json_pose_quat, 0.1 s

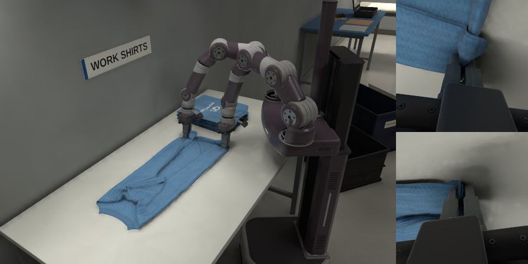R 512 -204 15, 9 15 -98, -54 -82 -18, 11. L 318 -93 16, 9 15 -98, -53 -83 -18, 10. Base. Camera 406 1291 904, 3 -86 -50, -100 -1 -4
{"right": {"position": [0.512, -0.204, 0.015], "rotation": [0.087, -0.954, 0.285, -0.022], "gripper": 0.011}, "left": {"position": [0.318, -0.093, 0.016], "rotation": [0.087, -0.956, 0.279, -0.023], "gripper": 0.010}, "base": [0.000, 0.000, 0.000]}

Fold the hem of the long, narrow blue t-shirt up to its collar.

{"right": {"position": [0.511, -0.204, 0.013], "rotation": [0.087, -0.954, 0.286, -0.021], "gripper": 0.009}, "left": {"position": [0.318, -0.092, 0.014], "rotation": [0.086, -0.956, 0.279, -0.023], "gripper": 0.009}}
